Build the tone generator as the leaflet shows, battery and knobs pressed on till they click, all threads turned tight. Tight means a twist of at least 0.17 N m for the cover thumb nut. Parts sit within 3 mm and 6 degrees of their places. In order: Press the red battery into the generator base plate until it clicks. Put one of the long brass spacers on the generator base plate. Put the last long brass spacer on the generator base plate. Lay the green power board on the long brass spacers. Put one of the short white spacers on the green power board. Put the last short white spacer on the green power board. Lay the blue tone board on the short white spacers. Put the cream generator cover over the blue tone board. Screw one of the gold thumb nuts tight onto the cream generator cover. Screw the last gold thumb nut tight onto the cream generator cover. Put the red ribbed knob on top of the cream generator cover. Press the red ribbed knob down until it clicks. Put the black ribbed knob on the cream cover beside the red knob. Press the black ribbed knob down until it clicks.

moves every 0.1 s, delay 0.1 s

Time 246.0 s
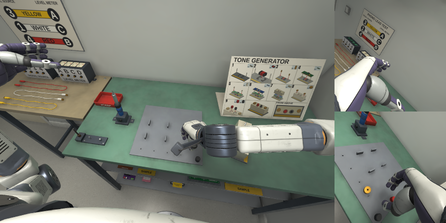C550 R516624317501600500469500595033t515523624i523571625m506571625r490540566l478539560e609572290 L414550346567533566569506427096t515512623i521394624m504394625r487393622l472396602e398618278

R479517499500496500500
R489517499500498500500
R496511500
hold
hold
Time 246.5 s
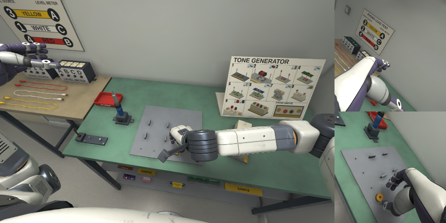C550 R507632317500600500464500593033t515523624i523571625m506571625r490540566l478539560e600577295 L414550346567533566568506427096t515512623i521394624m504394625r487393622l472396602e398618278

hold
R500505500
R501511500
R501517501
R501521501
R500521500
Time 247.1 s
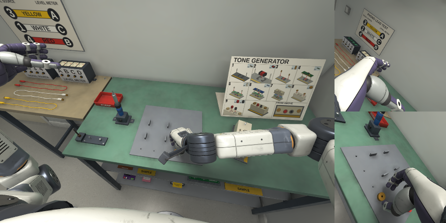C550 R507637317500600500464500593033t515523624i523571625m506571625r490540566l478539560e600580294 L414550346567533566568506427096t515512623i521394624m504394625r487393622l472396602e398618278

R500518500e499508497
R500514500e499505499
R500510500
hold
hold
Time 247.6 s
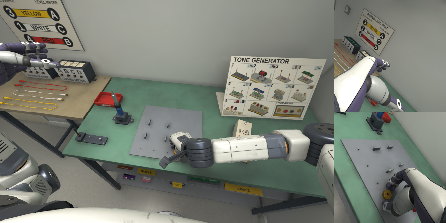C550 R507644317500600500464500593033t515523624i523571625m506571625r490540566l478539560e599584293 L414550346567533566568506427096t515512623i521394624m504394625r487393622l472396602e398618278

hold
Rt500504500i500495500m500495500
hold
Rt500504500i500495500m500495500
Rt500503500i500495500m500495500
Rt500503500i500495500m500495500
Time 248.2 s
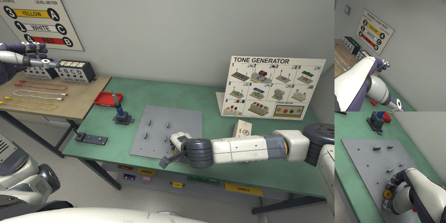C550 R507644317500600500464500593023t515527624i523565625m506565625r490540566l478539560e599584293 L414550346567533566568506427096t515512623i521394624m504394625r487393622l472396602e398618278

Rt500503501i500495500m500495500
Rt500499500i500499500m500499500
Rt500507498i500497499m500497498r500500499l500500499
Rt501514496i499495498m500495497r500500497l501500497
Rt501518495i499493497m500493497
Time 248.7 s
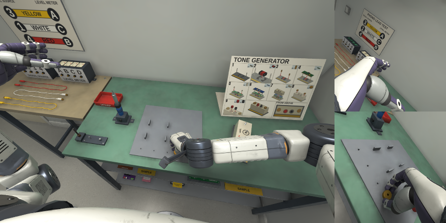C550 R507644317500600500464500593019t515528624i524562626m506561625r490540565l478539559e599584293 L414550346567533566568506427096t515512623i521394624m504394625r487393622l472396602e398618278

R500498500t501516495i499492497r500500497l501501497
R500494500t501516495i499491497m499492497r500500497
R500486500r500500497l500500498
R500477500r500500497l500500498
R504466502e506478505
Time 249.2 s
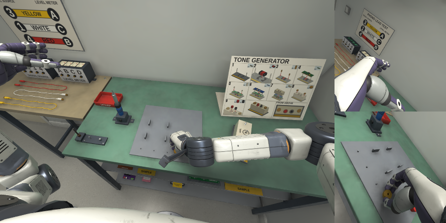C550 R507640317500600500464500593016t516530624i524562625m505561625r490540561l479540555e600583293 L414550346567533566568506427096t515512623i521394624m504394625r487393622l472396602e398618278

R511458504r500501497l500501498
R518458507500494500500
R524468508499485500500
R530480510499476500500r499501499l500501498
R536488512500469500500
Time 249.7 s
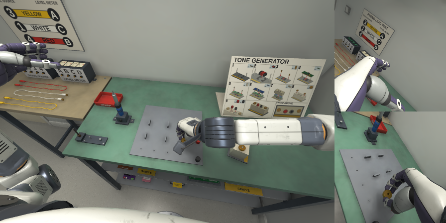C550 R516622320500600500452501587016t516530624i524561625m505561625r490541557l479541552e609569291 L414550346567533566568506427096t515512623i521394624m504394625r487393622l472396602e398618278

R538493513500468500500e534466466
R538495514500471501500r500501499e525469471
R537497514500474501500e517478477
R537499514500475500500
R536500513500475500500
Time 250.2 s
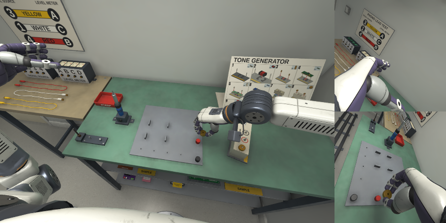C550 R535619327500600500415500552016t516530624i524561625m505561625r490542556l478542551e625554275 L414550346567533566568506427096t515512623i521394624m504394625r487393622l472396602e398618278

R537501513500474500500
R542503514500470500500
R546504516500467500500
R548505517500465500500
R547506517500465500500
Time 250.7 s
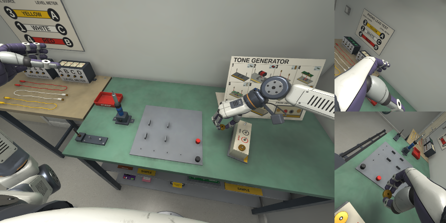C550 R557620334500600500400500504016t516530624i524561625m505561625r490542556l478542551e627557271 L414550346567533566568506427096t515512623i521394624m504394625r487393622l472396602e398618278

R547506517500466500500
R547507517500466499500
R543507515500469499500
R537506513500473499500
R527505509500480499500
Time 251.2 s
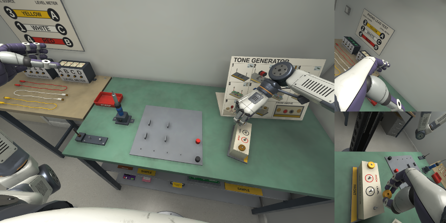C550 R581623342499600500414499449016t516530624i524561625m505561625r490542556l478542551e620562281 L414550346567533566568506427096t515512623i521394624m504394625r487393622l472396602e398618278

R519504506500486498500
R509502503500492498500
hold
hold
R500500500
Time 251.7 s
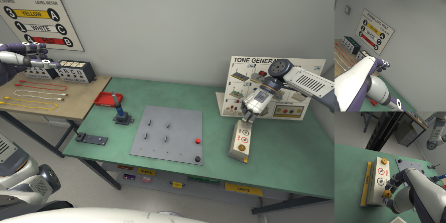C550 R587625345500600500424500435016t516530624i524561625m505561625r490542556l478542551e615562286 L414550346567533566568506427096t515512623i521394624m504394625r487393622l472396602e398618278

R500502500e499498503
R500504501e499498501
R500505501
R501505500
R501506500
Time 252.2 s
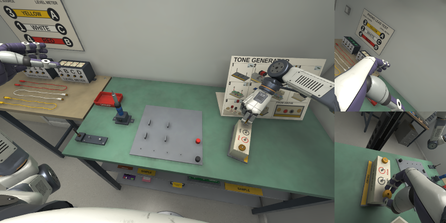C550 R587626345500600500424500435016t516530624i524561625m505561625r490542556l478542551e615562287 L414550346567533566568506427096t515512623i521394624m504394625r487393622l472396602e398618278

R500507500
hold
hold
hold
hold
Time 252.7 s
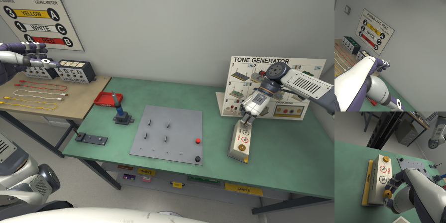C550 R587628345500600500424500435016t516530624i524561625m505561625r490542556l478542551e615563287 L414550346567533566568506427096t515512623i521394624m504394625r487393622l472396602e398618278

R500502499
R500503500
R500504500
hold
R501501500
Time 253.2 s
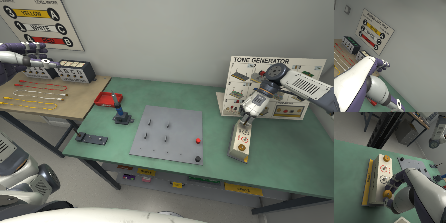C550 R587629345500600500424500435016t516530624i524561625m505561625r490542556l478542551e614563287 L414550346567533566568506427096t515512623i521394624m504394625r487393622l472396602e398618278

R501501500
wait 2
Rt500515496i498491498m501492497r500501500
R500501500e500510497
Re499518497
Re498521497
Re497520497
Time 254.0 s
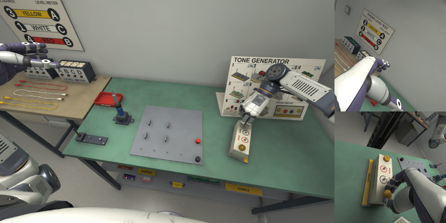C550 R587629345500600500424500435016t515530624i524561625m506561625r490543556l478542551e614567286 L414550346567533566568506427096t515512623i521394624m504394625r487393622l472396602e398618278

Re496520498
Re495520498
Re494519499
Re493519499
Re492519499
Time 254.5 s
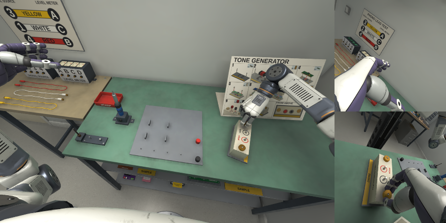C550 R587629345500600500424500435016t515530624i524561626m507561625r490543556l478542551e612577285 L414550346567533566568506427096t515512623i521394624m504394625r487393622l472396602e398618278

hold
hold
hold
R501501500500509500500t501519493i498490496m500491496e507497494
R501501500500521500500t501520493i498489496
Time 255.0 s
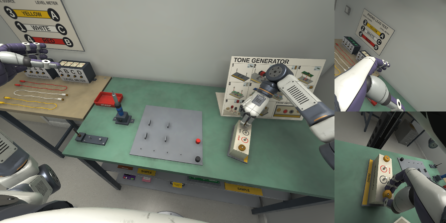C550 R587629345500600500424500435016t515530624i524561626m507561625r490543556l478542551e610582285 L414550346567533566568506427096t515512623i521394624m504394625r487393622l472396602e398618278

R501502500500537500500e522503473
R501502500500550500500i497489496m499490496
R501501500500557500500
R501501500500559500500
R501501500501558501500
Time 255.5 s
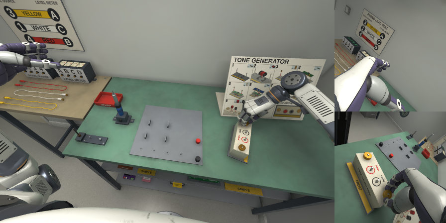C550 R588629345501600500400501497016t514530624i524561625m507562625r490543556l478542551e621584270 L414550346567533566568506427096t515512623i521394624m504394625r487393622l472396602e398618278

R501501500501555501500
R501501500501551501500
R501501501500546500500
R501501501500544500500
R501502500500543500500t503519494
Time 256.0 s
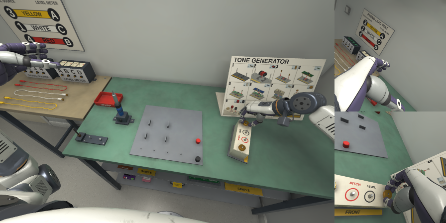C550 R587629345500600500438500579016t514530624i523561625m506562625r490543556l478542551e630582250 L414550346567533566568506427096t515512623i521394624m504394625r487393622l472396602e398618278

R501502500500543500500
R501502500500546500500
R501501500500549500500e490515513
R501501500500553500500
R501501500500556499500
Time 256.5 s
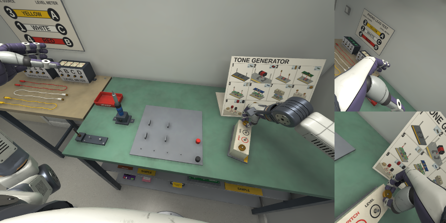C550 R588629345500600500514500599016t516530624i523561625m506561625r490543556l478542551e629585250 L414550346567533566568506427096t515512623i521394624m504394625r487393622l472396602e398618278

R501501500500557499500
R501501500500558500500e464525542
R500501500499550500500
R500501500499528499500
hold
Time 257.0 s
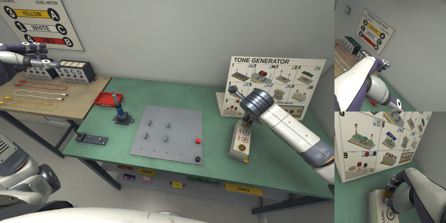C550 R588629345500600501590500544016t516530624i523561625m506561625r490543556l478542551e614597268 L414550346567533566569506427096t515512623i521394624m504394625r487393622l472396602e398618278

hold
hold
R500500500t501518494i499491497m500493497
Rt500507498i499496499m500497499
R500500500500500501500t500499500i500501500m500501500
R500500500500499501500t500497500i500503500m500503500
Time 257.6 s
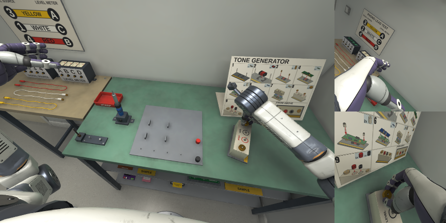C550 R588629345501600500593499537017t516529624i524561625m506561625r490543556l478542551e612598270 L414550346567533566568506427096t515512623i521394624m504394625r487393622l472396602e398618278

R500500500500490500500t500496500i500505500m500505500
R500500500500479500500t499493500i500509500m500509500r500499502l500499503
R501500500500465500500t499496500i500507500r500498506
R501500499500454500500m500504500r500499505l501498506e532478466
R500500499500448500500
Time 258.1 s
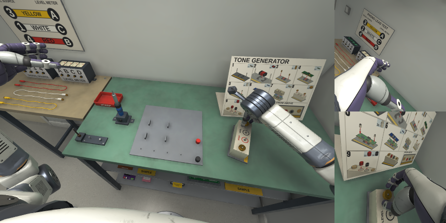C550 R588629345500600500579500561033t515522624i524570625m506570625r490542559l478541553e618596264 L414550346567533566568506427096t515512623i521394624m504394625r487393622l472396602e398618278

R499500499500446501500r500500502l500500503
R499500500500447501500i500499500r500500502l500500502
R500499500501448501500r500500502l500500502
R500499501501451501500r500500502e514470490
R501499501501456501500e511470498
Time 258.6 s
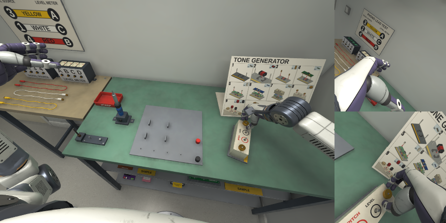C550 R587630345501600499498501600034t515522624i524571625m506571625r490541564l478539559e630583249 L414550346567533566568506427096t515512623i521394624m504394625r487393622l472396602e398618278

R502499501500458501500r500499501
R501500500500458501500r500499501
R499500501500457501500
R500500501500454500500
R500500501500449500500
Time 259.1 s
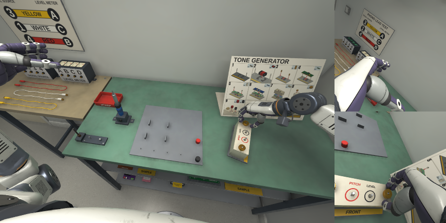C550 R588629345501600500429501570033t515522624i524570625m506571625r490540566l478539559e631577253 L414550346567533566568506427096t515512623i521394624m504394625r487393622l472396602e398618278

R500500501500446501500
R499500500500446501500e477502545
R499500500500446500500
R500499500500445499500
R500500500500446499500
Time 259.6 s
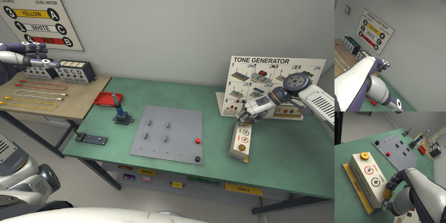C550 R588629345499600500401499485033t515522624i524570625m506571625r490540566l478539559e621579273 L414550346567533566569506427096t515512623i521394624m504394625r487393622l472396602e398618278

R500500500500448499500e473485538
R500500500499464499500
R501500500500484499500
R501501499500496499500
hold
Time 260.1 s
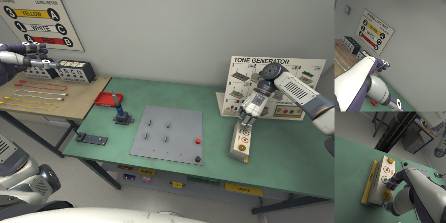C550 R587629345499600500435499424033t515522624i524570625m506571625r490540566l478539559e611575287 L414551346567533566569506427096t515512623i521394624m504394625r487393622l472396602e398618278

hold
R500501500t500504500i500495500m500495500
R500501500
R501501500t500504500i500495500m500495500
Rt500503500i500495500m500495500
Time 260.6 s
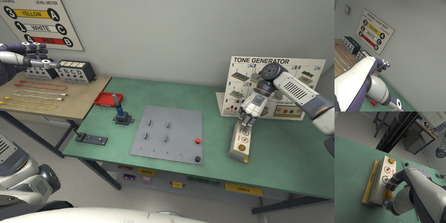C550 R588630345500600500436500423027t515525624i524567625m506567625r490540566l478539559e610575288 L414550346567533566568506427096t515512623i521394624m504394625r487393622l472396602e398618278

Rt500503500i500495500m500495500
Rt500503500i500495500m500499500
Rt500504500i500500499
Ri499497499m500496498
Rt501511497i499493498m500492497r500500498l501500498
R500500500500502500500t502518494i498489497m499488496r500500497
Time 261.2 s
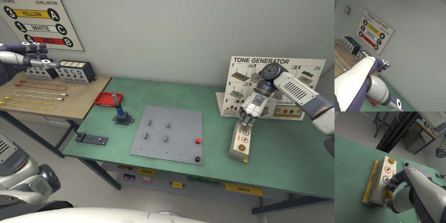C550 R588630345500600500436500423019t515529624i524562625m507564625r490540566l478539559e610575288 L414550346567533566568506427096t515512623i521394624m504394625r487393622l472396602e398618278

R500500500500510500500t502519493i498489496m499488495r500500497l501500497
R500500500500521500500t502520493i498489496m499488495r500500497e512500488
R500500500500535500500r500500497l500500498
R500500500500546500500t501520494r500500497l500500498
R500500501500553500500r500500497l500500498
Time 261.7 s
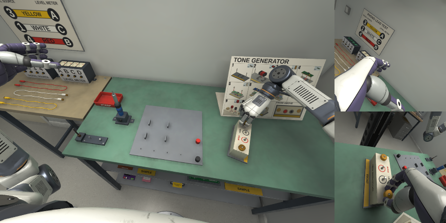C550 R588630345500600500412500452016t516530624i524560625m506562625r490540561l479540555e615576283 L414550346567533566568506427096t515512623i521394624m504394625r487393622l472396602e398618278

R501500501501554500500e530500455
R501500501501554500500r500501498l500501498
R501500501501553500500
R502500501501551500500
R502500501501549500500r499501499l500501499
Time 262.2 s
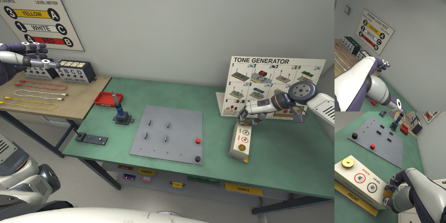C550 R588630345501600499410501543016t516530624i524560625m506563625r490541558l479540552e629576261 L414550346567533566568506427096t515512623i521394624m504394625r487393622l472396602e398618278

R502500501501545500500
R502500501501542500500
R502500501501540500500t500520493r500501499l500501499
R502501500500541500500
R502500500500542500500
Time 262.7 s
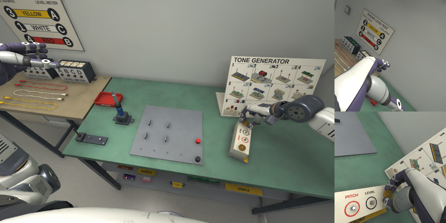C550 R587630345500600500466500594016t516530624i524560625m506562625r490542556l478542551e633573249 L414550346567533566568506427096t515512623i521394624m504394625r487393622l472396602e398618278

R501500501500544499500
R501501501500549499500
R500500501500552500500
R501500500500554500500
R501500500500554500500e475521538
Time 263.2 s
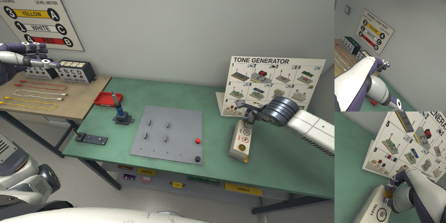C550 R588630345500600500548500588016t515531624i524560625m506563625r490542556l478542551e629579256 L414550346567533566568506427096t515512623i521394624m504394625r487393622l472396602e398618278

R500500499500554499500
R500500499500544499500t502517494i498492498m500489496r500501499
R499500498499524499500t501514495i499493498m500490496
Rt502516495i498492498m500489496r500501500
Rt502518494i498490497m500487495
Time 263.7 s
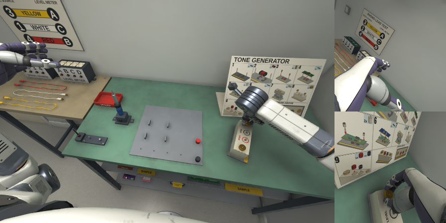C550 R588630345501600500593499537016t515531624i524560625m506563626r490543555l478542551e617589271 L414550346567533566568506427096t515512623i521394624m504394625r487393622l472396602e398618278

Rt502519493i498489496
Rt501516495i498491497m499489496
R499499499t500506499i499497499m499496499
Rt500499500i500501500m500501500
R500499499500499501500t500497500i500503500m500503500
R500499499500498501500t500495500i500505500m500504500
R500499499500491500500t500492500i500510499m500507499r500500503l500500502
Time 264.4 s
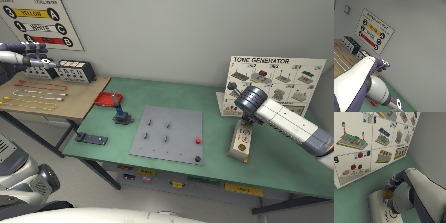C550 R588629345501600500593499537020t515529624i525563626m507566626r490543556l478542551e617589272 L414550346567533566568506427096t515512623i521394624m504394625r487393622l472396602e398618278

R500500500500481500500t500495500i499510499m500505499r500498506l501498505
R500500500500466500500t500498500i499505500m500502499r500496505l501497506e521485476
R501500499500454501500i499500500r500498505l500499503
R501500499500448501500r500501503l500500502
R500500499500446500500r500501503l500500502
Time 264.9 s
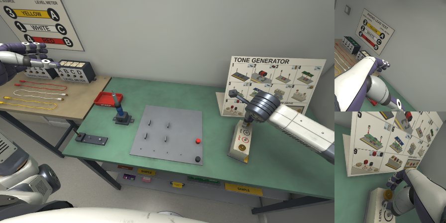C550 R588629345500600500568500573034t515523624i524572625m507571625r490540562l478540556e625584262 L414550346567533566568506427096t515512623i521394624m504394625r487393622l472396602e398618278

R499500500500447500500r500500502
R499500500500448501500e514475479
R500500500500453501500r500499501l501500501e511471489
R501499501501458501500e507475497
R501499501501461501500l500499501
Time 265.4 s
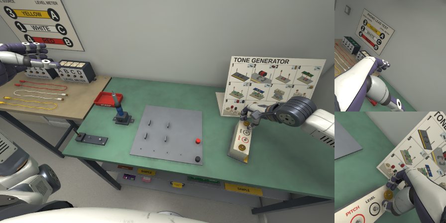C550 R587630344501600499483501599033t515523624i523571625m507571625r490540565l478540559e633572250 L414550346567533566568506427096t515512623i521394624m504394625r487393622l472396602e398618278

R501499501501462501500l500499501
R500500501500462501500
R500500501500459501500
R500500500500454500500
R500500500500449500500
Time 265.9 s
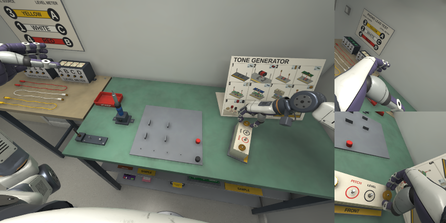C550 R588629345500600500424500565033t515523624i523571625m507571625r490540566l479539560e632570255 L414550346567533566568506427096t515512623i521394624m504394625r487393622l472396602e398618278

R499500500500446500500e479507542
R499500500500446500500
R500500500500446500500
R500500500500446500500
R500500500500446499500e469493542
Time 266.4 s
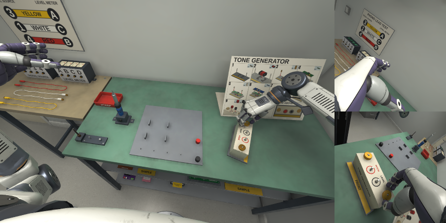C550 R588630345499600501403499477033t515523624i523571625m507571625r490540566l479539560e622574275 L414550346567533566569506427096t515512623i521394624m504394625r487393622l472396602e398618278

R500500500500452498500
R501499501499471498500
R501500500499490499500
hold
hold
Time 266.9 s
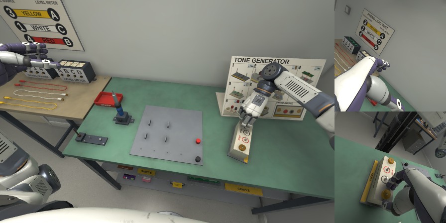C550 R588629345499600500436499423033t515523624i523571625m507571625r490540566l479539560e611572288 L414550346567533566568506427096t515512623i521394624m504394625r487393622l472396602e398618278

hold
hold
R501500500
R503500499
hold
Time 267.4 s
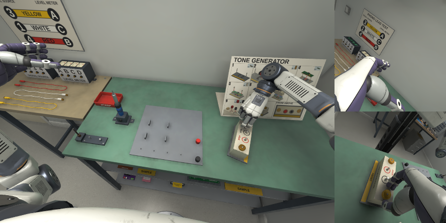C550 R588630345500600500436500424033t515523624i523571625m507571625r490540566l479539560e611572288 L414550346567533566568506427096t515512623i521394624m504394625r487393622l472396602e398618278

hold
R500500500
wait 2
R500501500t500504500i500496500m500495500
hold
Rt500504500i500496500m500495500
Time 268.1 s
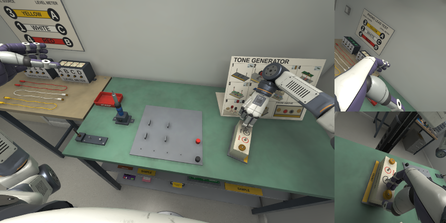C550 R589630344500600500435500424031t515524624i523570625m507570625r490540566l479539560e611572288 L414550346567533566568506427096t515512623i521394624m504394625r487393622l472396602e398618278

Rt500503500i500496500m500495500
Rt500503500i500496500m500495500
Rt500503500i500496500m500495500
Rt500499500i500496500m500501500
Ri500496500
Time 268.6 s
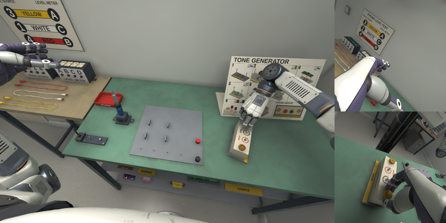C550 R589630344500600500435500424020t515528624i523563625m507563626r490540566l479539560e611572288 L414550346567533566568506427096t515512623i521394624m504394625r487393622l472396602e398618278

Ri500498500m500501499
R501501500500501500500t500508498i500498499m500494498r500500499l500500499
R501501500500510500500t501513497i499495498m499492498r500500497l501500497
R500500501500521500500t501511497i499496498
R500500500500535500500t501512497i499495498m499493497r500500497l501501497
R501500500500546500500t501513497i499494498m500491497r500500497l501500497e527503466
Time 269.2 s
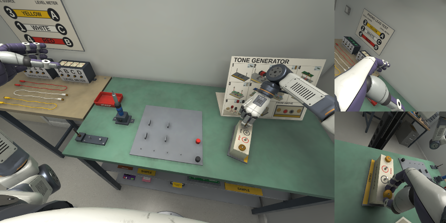C550 R589630344500600500422500438018t515530624i523562625m506563625r490540563l479539557e614573285 L414550346567533566568506427096t515512623i521394624m504394625r487393622l472396602e398618278

R501500500501553500500m500492497r500500497l500500498
R501500500501554500500t502515496i499493498m500491496r500500497l500500498
R501500500500553500500t502517495i499491498m500489496r500500497l500500498e527494454
R501500501500553500500t502519494i498491497m500488495l500501498
R501500500501551500500m499488495r500501498l500501498
